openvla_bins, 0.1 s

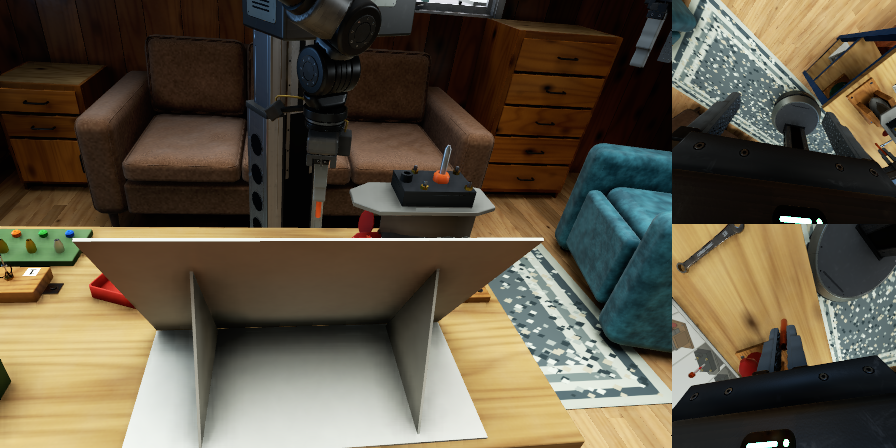R -28 -56 760, -8 84 54, 2 -54 84, 9. L 554 -291 758, -8 84 54, -79 27 -55, 110. Base. Camera 484, 8 -84 -54

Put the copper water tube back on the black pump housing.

138 119 115 128 128 127 0 128 128 128 128 128 128 255 128 128 128
